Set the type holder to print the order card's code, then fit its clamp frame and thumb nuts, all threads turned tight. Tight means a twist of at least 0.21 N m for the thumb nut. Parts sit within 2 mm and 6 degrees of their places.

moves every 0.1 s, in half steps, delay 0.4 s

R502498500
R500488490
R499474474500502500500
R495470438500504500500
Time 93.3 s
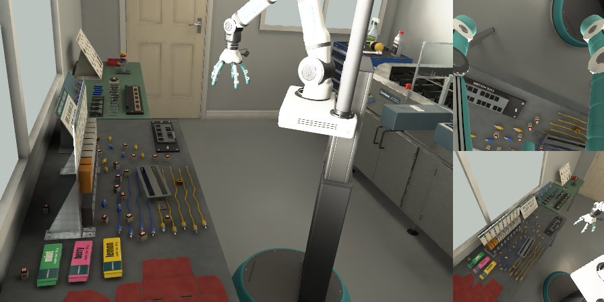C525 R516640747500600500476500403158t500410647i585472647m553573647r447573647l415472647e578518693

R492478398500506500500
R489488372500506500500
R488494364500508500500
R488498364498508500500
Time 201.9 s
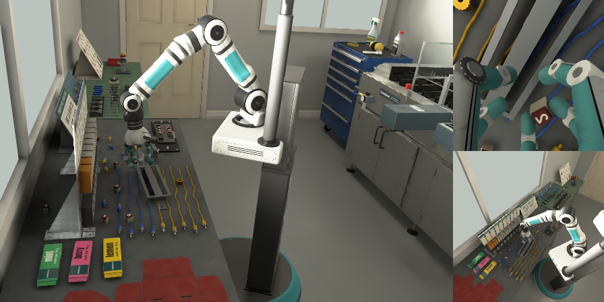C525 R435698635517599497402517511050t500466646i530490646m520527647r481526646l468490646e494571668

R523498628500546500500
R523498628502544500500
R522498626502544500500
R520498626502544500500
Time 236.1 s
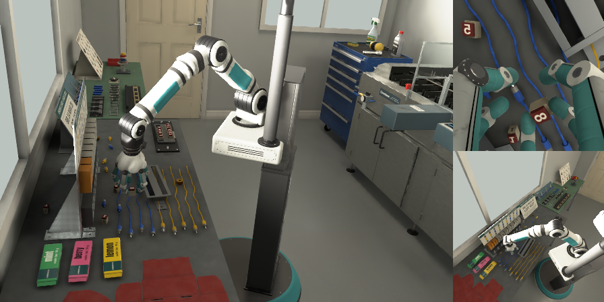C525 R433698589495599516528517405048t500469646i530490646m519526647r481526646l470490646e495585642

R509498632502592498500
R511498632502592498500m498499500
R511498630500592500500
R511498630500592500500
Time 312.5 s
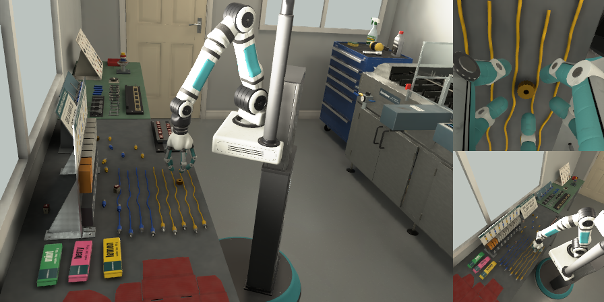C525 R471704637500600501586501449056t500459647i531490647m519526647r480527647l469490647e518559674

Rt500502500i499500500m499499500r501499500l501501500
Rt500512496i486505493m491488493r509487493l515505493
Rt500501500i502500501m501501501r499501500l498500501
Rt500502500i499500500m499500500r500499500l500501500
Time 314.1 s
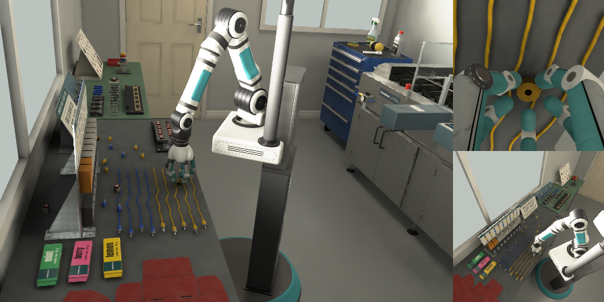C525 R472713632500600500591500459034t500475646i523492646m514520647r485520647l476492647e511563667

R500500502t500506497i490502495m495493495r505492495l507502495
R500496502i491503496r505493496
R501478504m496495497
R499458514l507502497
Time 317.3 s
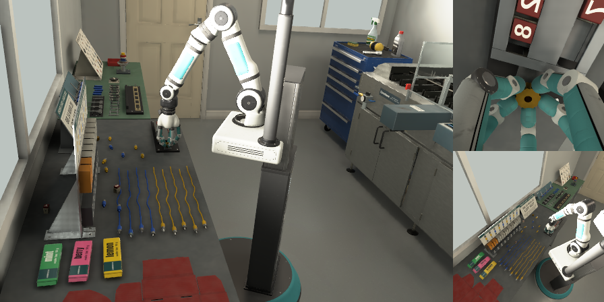C525 R450711710500600500591500458023t500480646i519494645m511515645r489515646l481494645e504562699

R504506501500608500500
R502504502498608500500
R502504502498608500500
R502504502500608500500i491503496m496495497r504491495l507501497
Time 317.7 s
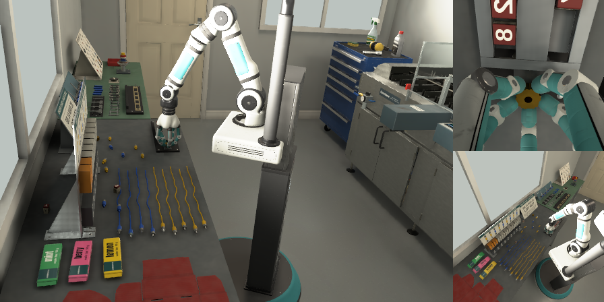C525 R450711709500600500573500432023t500480646i519494645m512515645r489516646l481494645e504562699

R504504499500608498500
R504504499500608500500
R504504501500608500500
R504504501500584500500
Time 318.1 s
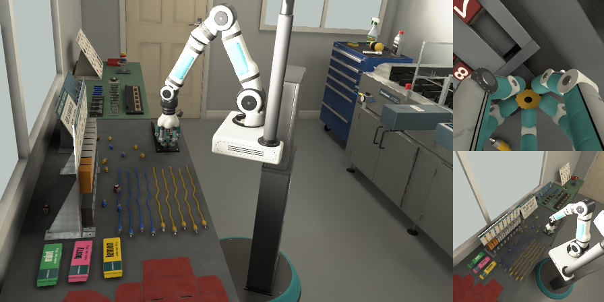C525 R450711709500600500503500400023t500480645i519494645m512515645r489516646l481494645e504562699

R504504501498542500500
hold
hold
R504504501500500498500
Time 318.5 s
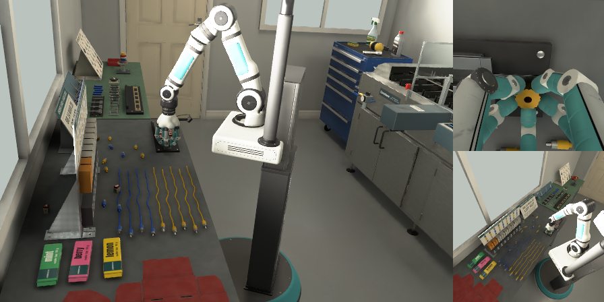C525 R450711709500600500430500428023t500480646i519494645m511515645r489515645l481494645e504562699

hold
hold
R502498502500500500500
hold
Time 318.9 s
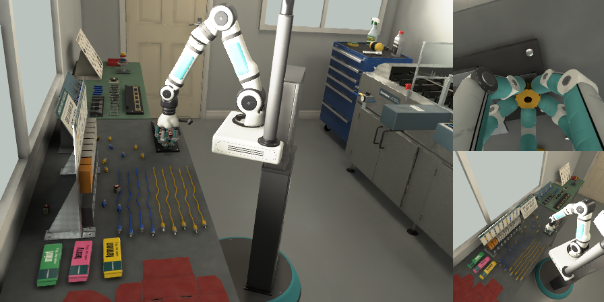C525 R450711709499600500419499442023t500480646i519494645m511515645r489515645l481494645e504562699

hold
hold
R502500502i492503496m497496498r503492496l506501497
R502502502t500502499i497501499m499498499r501497499l503500499
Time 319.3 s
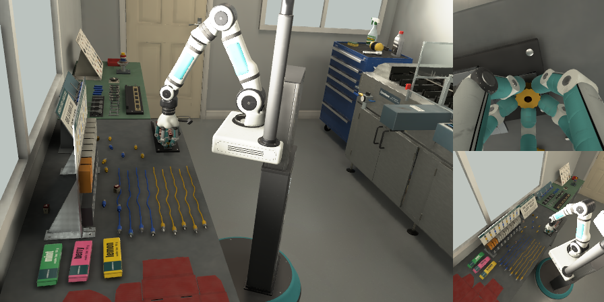C525 R450711709500600501419500442023t500480646i519494645m511515645r489515645l481494645e504562699

R504502501t500499500i501500500m500501500r500501500l499500500
R504496499
R504486501
R502480502
R502478502
R502486502t500499500i501500500m501500500r499500500
Ri502499501m501501501r498501501l499500501
Rt500498501m502502501r498502501
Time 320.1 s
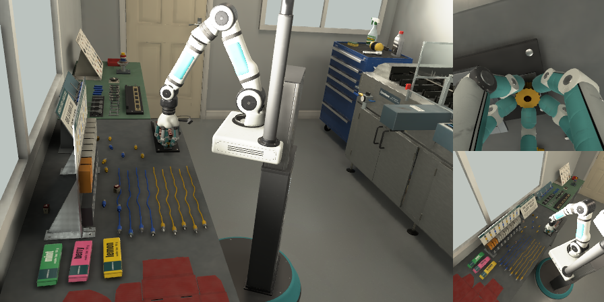C525 R450710709500600500419500442026t500479646i520494646m512517646r488517646l479493646e505562699

Rl499499501
R502498500498498500500i500500501m500500501r500500501
R502498500498464500500t500504500i496501500m497497500r503496500l504501500
R502500502500422500500t500505500i495502500m497496500
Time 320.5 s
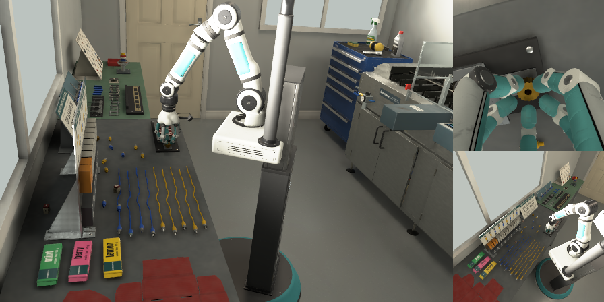C525 R450707709500600500419500442027t500478646i521493646m512517646r487517646l479493646e508561698

R502500502500400500500t500505500l505502500
R502498502500394500500t500503498i494502497m497495497r504495497l505502497
R502498502500394500500t500501500i499500500m499499500r501499500l501501500
R502498502500394500500t500503499i495501498m497496498r503496498l504501498
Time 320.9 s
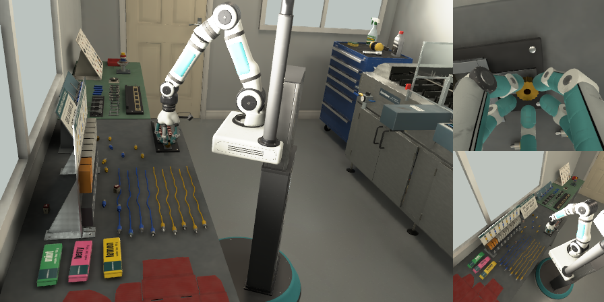C525 R450707709500600500431500428026t500479647i520493647m512517647r488517647l480493647e508561698

R500498502500394500500t500508497i490503495m494492495r506492495l510503495
R500498502500392502500t500500501i501500501m501501501r499501501l499500501
R502500500500392500500l497499502
R504498501500394500500t500496502
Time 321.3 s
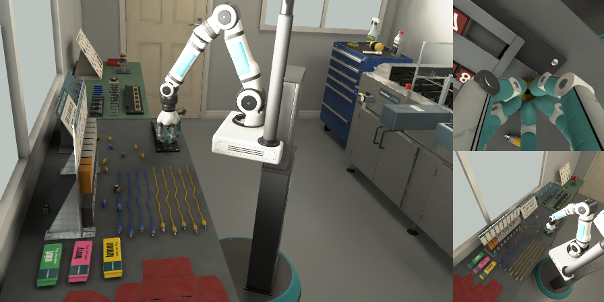C525 R451707709500600500492500400016t500483645i515495645m509513645r491512645l484495645e507561698

R502502502498410500500
R502510502498450500500
R502516502500502500500
R502510502500556500500
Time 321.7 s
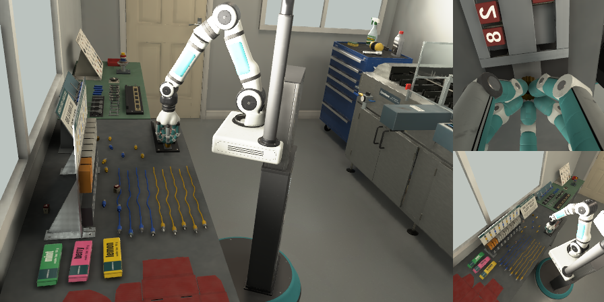C525 R450707709501600500574500432015t500484646i514495646m509513646r491512646l485495646e507561698

R502508500500590500500
R502510500500604500500
R502510500500606500500
R502508502500606500500i501499501l500498501
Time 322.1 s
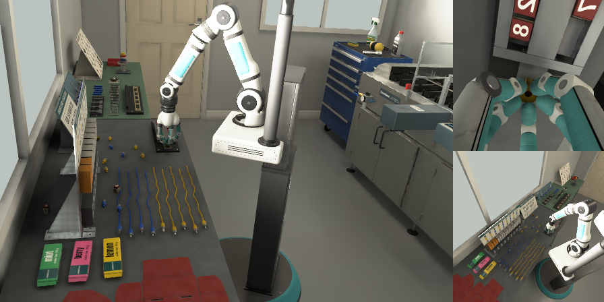C525 R450708710500600500589500455018t500483646i515495646m510514647r490514647l484496646e506561699

R502508502500608500500
R502508502498608500500i502499502
R502510502498606500500m499501500r499500500
R504510501500606500500l500498501
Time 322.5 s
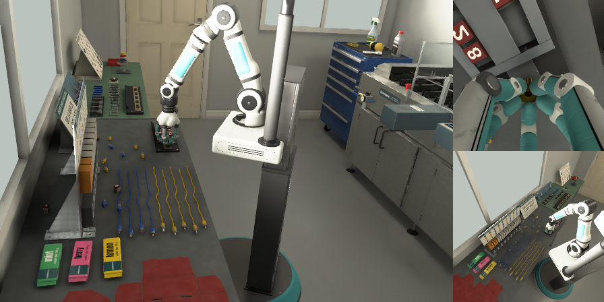C525 R450708709500600500530500404018t500483646i515495646m510514647r490514647l484496646e506561698

R504510499500606500500l500497501
R502510502500608500500i503499502
R502510502498608498500t500499500
R504510501498606500500
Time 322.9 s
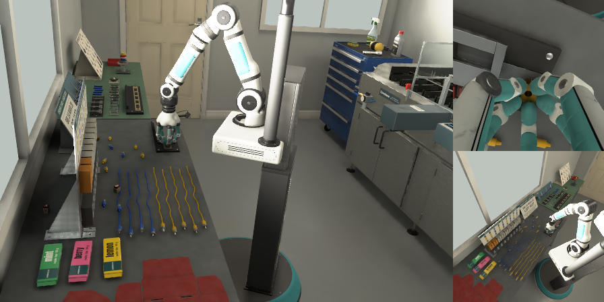C525 R450708709500600500454500411018t500483646i515495646m510514647r490514646l484496646e506561699

R504510501500606500500m501499500l500497501
R504510499500606500500t500500501i503500503
R504510499500608500500
R504510501500608500500i504500503
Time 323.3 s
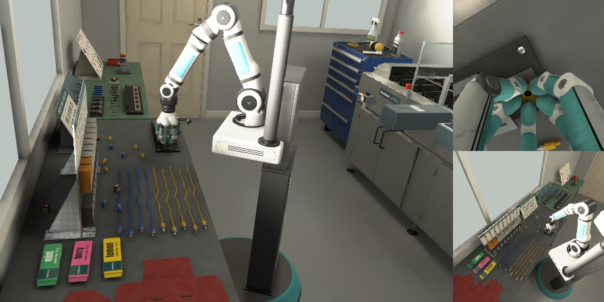C525 R450708709500600500405500470019t500483646i515494646m509514647r490514646l484495646e506561699

R504510501498606500500
R504510501498606500500l500496501
R504510499500608498500i505499503
R504510499500608498500
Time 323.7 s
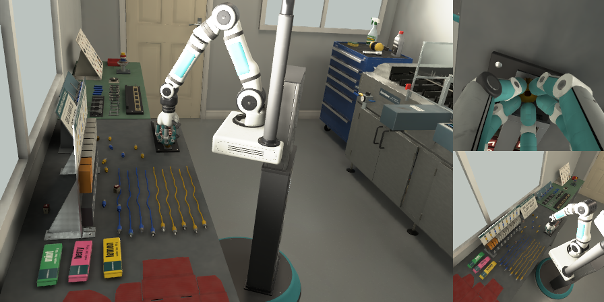C525 R450708709500600500407499537019t500483647i515495646m510514647r490514646l483495647e506561698

R504510499500606500500t500500499i506499502
R504510501500606500500i507499503l501498500
R504510501500606498500r500499500
R504510501500606498500i507498503l501500499
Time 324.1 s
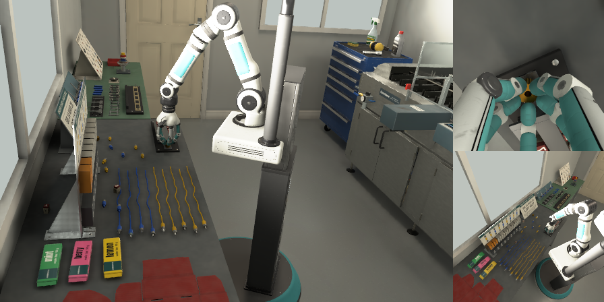C525 R450708709500600500469500595019t500483647i515495646m510513647r490514647l484494647e506561699

R504510499500608500500m499501500l500501499
R504510499500608500500
R504510499500606498500i507498503l500502499
R502508500500606498500i508498504l500502500
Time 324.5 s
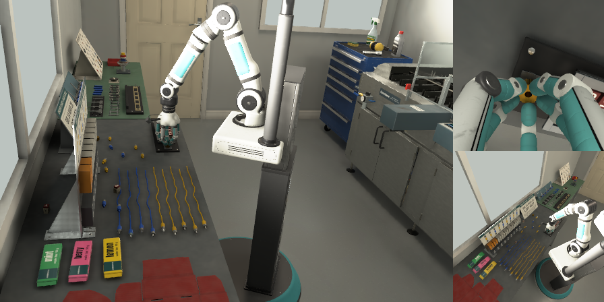C525 R450708709500600500535500594019t500483646i515495646m511513646r490514646l484492647e506561699

R502504500500588498500r499499501
R504496501500546500500m498501500
R504490501500496500500
R502492502498444500500i497501498m499500500
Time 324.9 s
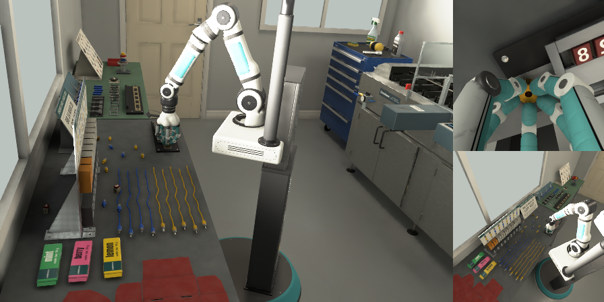C525 R450708709500600500594500533018t500483646i515495646m511514646r491514646l484493646e506561698

R502496500498408500500i494501497m501499500
R502498502500398500500
R502498502500396500500i496501499r500500499
R502498502500396500500
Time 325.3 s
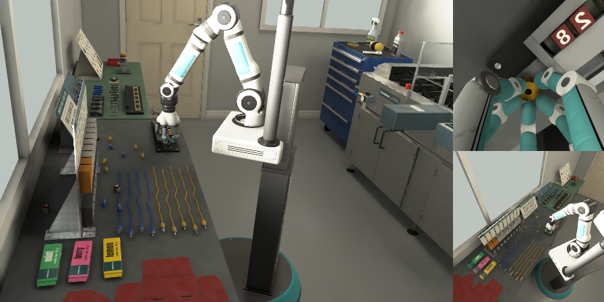C525 R451707709500600500599500514018t500483646i523493650m509515646r490514647l484494647e507561698

R502500502500396500500
R502500500500396500500
R502498500498396500500
R502498502498396500500
